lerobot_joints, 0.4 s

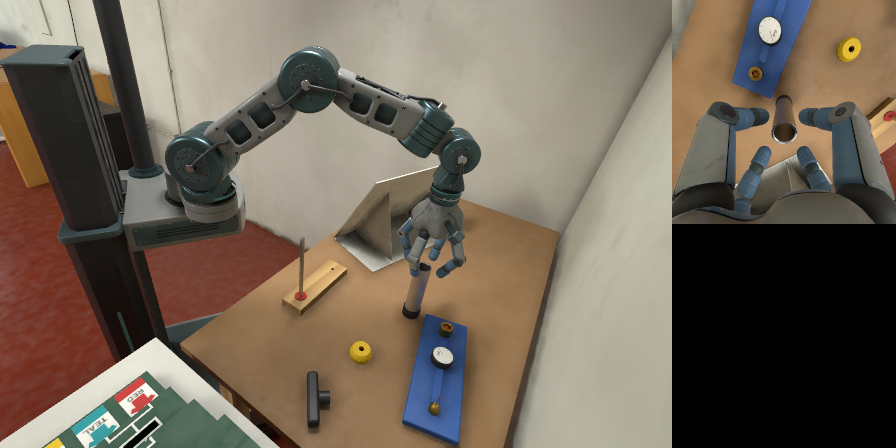R joints 84 -53 44 73 0 64 -144, 494 -405 904, 0 0 -100, -41 91 0, 60, tips 0 -40 157, 39 0 157, 0 39 157, -39 0 157. Torso joints 587. Base. Camera 34 -854 1372, 38 75 -54, 91 -41 8
{"j1.pos": 83.6, "j2.pos": -53.4, "j3.pos": 44.0, "j4.pos": 72.5, "j5.pos": -0.4, "j6.pos": 63.6, "j7.pos": -143.9, "grip.pos": 37, "thumb_x.pos": 0.0, "thumb_y.pos": -39.6, "thumb_z.pos": 157.2, "index_x.pos": 39.3, "index_y.pos": 0.0, "index_z.pos": 157.0, "middle_x.pos": 0.0, "middle_y.pos": 39.2, "middle_z.pos": 156.8, "ring_x.pos": -39.1, "ring_y.pos": 0.0, "ring_z.pos": 156.9, "t1.pos": 586.7, "forward.pos": 0.0, "left.pos": 0.0, "turn_left.pos": 0.0}

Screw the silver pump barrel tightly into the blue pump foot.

{"j1.pos": 84.2, "j2.pos": -54.1, "j3.pos": 46.4, "j4.pos": 74.5, "j5.pos": -0.2, "j6.pos": 58.7, "j7.pos": -143.9, "grip.pos": 28, "thumb_x.pos": 0.0, "thumb_y.pos": -31.8, "thumb_z.pos": 155.3, "index_x.pos": 28.8, "index_y.pos": 0.0, "index_z.pos": 154.4, "middle_x.pos": 0.0, "middle_y.pos": 29.8, "middle_z.pos": 154.5, "ring_x.pos": -29.6, "ring_y.pos": 0.0, "ring_z.pos": 154.6, "t1.pos": 586.8, "forward.pos": 0.1, "left.pos": 0.0, "turn_left.pos": 0.0}
